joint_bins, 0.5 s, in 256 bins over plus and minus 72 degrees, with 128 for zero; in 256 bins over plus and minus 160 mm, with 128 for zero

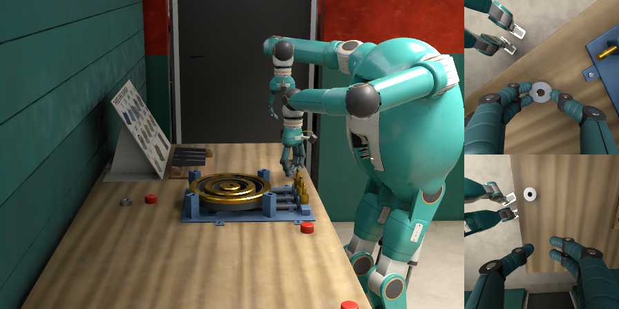R joints 75 76 -54 134 96 -93 95, 326 -219 153, 1 0 -100, 94 -34 1, 24, tips 0 -21 146, 12 20 146, -12 19 147. L joints 85 36 -79 102 -99 82 117, 404 23 29, 1 -1 -100, 84 54 0, 27, tips 0 22 145, 12 -23 147, -12 -21 147. Torso joints 481. Base. Camera 1263 1697 628, -35 -89 -28, -93 36 0

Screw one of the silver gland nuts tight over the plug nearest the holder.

128 128 128 128 128 128 128 49 128 128 128 128 128 128 128 128 128 129 153 138 133 139 135 163 24 128 125 126 128 131 127 128 130 127 128 128 128 128
